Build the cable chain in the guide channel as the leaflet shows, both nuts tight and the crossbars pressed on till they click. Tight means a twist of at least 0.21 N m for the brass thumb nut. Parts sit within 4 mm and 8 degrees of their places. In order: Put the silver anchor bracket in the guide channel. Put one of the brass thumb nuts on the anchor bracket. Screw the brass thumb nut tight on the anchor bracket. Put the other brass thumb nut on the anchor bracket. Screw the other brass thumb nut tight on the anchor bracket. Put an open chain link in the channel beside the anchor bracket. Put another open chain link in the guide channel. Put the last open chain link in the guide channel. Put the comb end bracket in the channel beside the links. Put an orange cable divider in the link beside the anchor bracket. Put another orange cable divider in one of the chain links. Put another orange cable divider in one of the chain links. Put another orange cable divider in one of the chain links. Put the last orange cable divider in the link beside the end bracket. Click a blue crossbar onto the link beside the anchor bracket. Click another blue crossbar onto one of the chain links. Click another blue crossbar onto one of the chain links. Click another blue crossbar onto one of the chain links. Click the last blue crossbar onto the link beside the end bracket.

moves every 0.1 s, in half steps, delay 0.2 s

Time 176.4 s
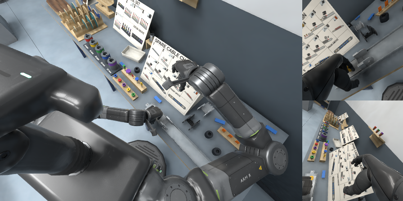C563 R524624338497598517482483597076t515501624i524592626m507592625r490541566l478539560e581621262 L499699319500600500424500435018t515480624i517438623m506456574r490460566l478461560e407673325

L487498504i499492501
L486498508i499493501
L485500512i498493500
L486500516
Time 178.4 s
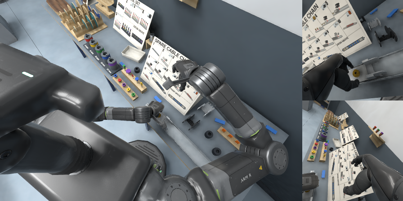C563 R524624338497598517482483597076t515501624i524592626m507592625r490541566l478539560e581621262 L504695327500600499445500417024t515480624i514426625m506456574r490460566l478461560e417675321

hold
hold
Lt500503500i501496501m500500503
Lt500512502i502489502m499497519
Lt500522501i505478501m498477542
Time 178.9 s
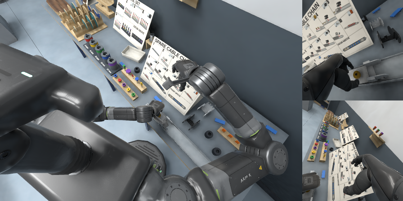C563 R524624338497598517482483597076t515501624i524592626m507592625r490541566l478539560e581621262 L504695327500600500445500416024t515480624i515426625m506456574r490460566l478461560e417675321

Lt501524499i506475498m500447544
Lt501520497i506484498m501448528
Li504491498m502462508
Lm501483500
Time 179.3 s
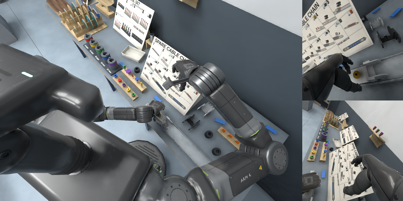C563 R524624338497598517482483597076t515501624i524592626m507592625r490541566l478539560e581621262 L504695327500600500445500417079t515504625i520400626m505420623r490460566l478461560e417675321

Li501498499
L498500499t500499501i501502501m500502500
L498508499t500493501i500507501m500509500
L498516501t500487501i500511500m500512500e495500504
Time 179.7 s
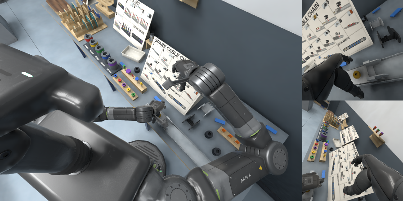C563 R524624338497598517482483597076t515501624i524592626m507592625r490541566l478539560e581621262 L504695327500600500445500417096t515512623i523396625m506394625r490460566l478461560e417675321

L498520501t500486501i500511500m500511500e493500504
L498518501i500510500m500512500
L498510499i500511500m500512500
Lt499498499i500510500m500512500
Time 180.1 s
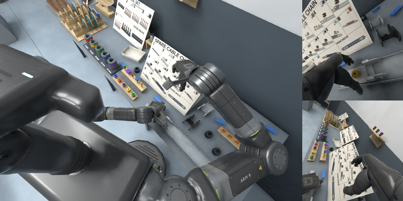C563 R524624338497598517482483597076t515501624i524592626m507592625r490541566l478539560e581621262 L504698327500600500445500417074t516497627i523409626m506408625r490460566l478461560e416675321

Lt499492500i500510500m500511500
Lt500490500i500504500m500505500
Lt500491500i500505500m500504500
Lt500492500
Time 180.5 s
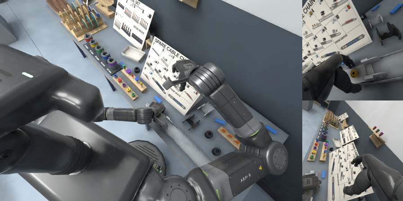C563 R524624338497598517482483597076t515501624i524592626m507592625r490541566l478539560e581621262 L504699327500600500445500417053t515491625i523422626m506423626r490460566l478461560e415675321

Lt500496499i500506499m500505499r500500499l501500499
Lt500500499i500501500m500501500r500500501l501500500
Lt500498500m500499500r500500501
hold
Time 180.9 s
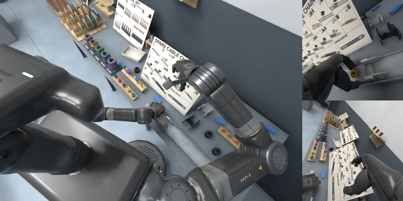C563 R524624338497598517482483597076t515501624i524592626m507592625r490541566l478539560e581621262 L504699327500600500445500417040t515482624i523427625m506427625r490460566l479461559e415675321

Lm500499500
Lr500500499
Lt500495500i500506500m500505500
Lt500494500
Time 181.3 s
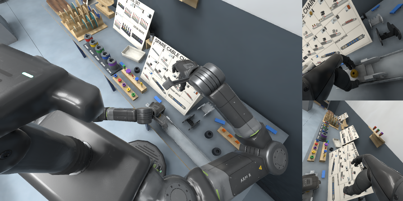C563 R524624338497598517482483597076t515501624i524592626m507592625r490541566l478539560e581621262 L504699327500600500445500417040t515481625i523426626m506425625r490460566l479461560e415675321

Li500507500m500505500
Lt500495500i500507500m500505500
Lt500495500i500507500m500505500
Lt500495500i500507500m500505500
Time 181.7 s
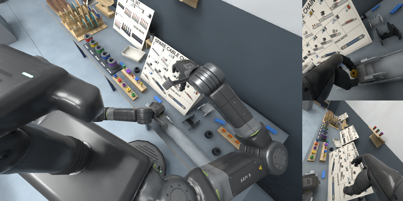C563 R524624338497598517482483597076t515501624i524592626m507592625r490541566l478539560e581621262 L504699327500600500445500417026t515474625i523434626m506432625r490460566l479461560e415675321

L498498501t500499500i500502499m500505500
Lm500505500
L498498499500506500500t501488497i499509497m500504498r500500499l500500499
L498498499500522500500t502477493i498515496m500508496r500500497l500500497
